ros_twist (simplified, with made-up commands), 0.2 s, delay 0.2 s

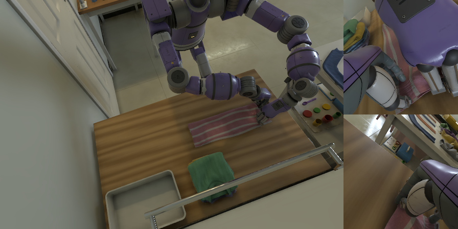R 503 161 14, 5 0 -100, 0 100 0, 0, tips 9 52 118, 17 52 123, 3 58 125, -13 52 122. L 591 148 17, -1 -4 -100, -3 100 -4, 30, tips 15 -24 125, 21 -69 126, 4 -69 125, -13 -70 122. Base. Camera 901 -330 872, -50 6 -86, 32 94 -11

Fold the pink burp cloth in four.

right_twist: {linear: {x: 0.000, y: 0.000, z: 0.000}, angular: {x: 0.00, y: 0.00, z: 0.00}}
right_gripper: {position: 0.000}
right_thumb: {thumb_x: 0.000, thumb_y: 0.000, thumb_z: 0.000}
right_index: {index_x: 0.000, index_y: 0.000, index_z: 0.000}
right_middle: {middle_x: 0.000, middle_y: 0.000, middle_z: 0.000}
right_ring: {ring_x: 0.000, ring_y: 0.000, ring_z: 0.000}
left_twist: {linear: {x: -0.002, y: 0.002, z: -0.004}, angular: {x: 0.00, y: 0.00, z: 0.00}}
left_gripper: {position: 0.030}
left_thumb: {thumb_x: 0.002, thumb_y: -0.002, thumb_z: -0.005}
left_index: {index_x: 0.000, index_y: 0.000, index_z: -0.005}
left_middle: {middle_x: 0.000, middle_y: 0.000, middle_z: 0.000}
left_ring: {ring_x: 0.000, ring_y: 0.000, ring_z: 0.000}
cmd_vel: {linear: {x: 0.000, y: 0.000}, angular: {z: 0.00}}
